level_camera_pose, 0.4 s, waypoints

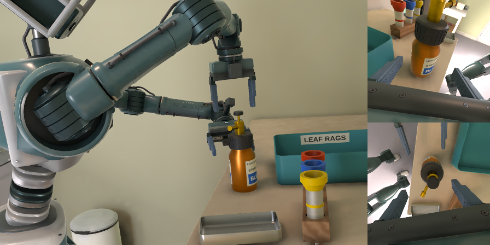R 113 217 1153, -1 100 0, 99 1 16, 91. L 106 362 1230, 7 35 -93, -100 -1 -8, 103. Base. Camera 1280, -2 21 98, 99 11 0
R528554538499600500599501516091 L527591558507535407400499492103 B500500500

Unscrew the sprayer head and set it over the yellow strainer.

R529554539500600500599500514091 L527591557506535407400499493103
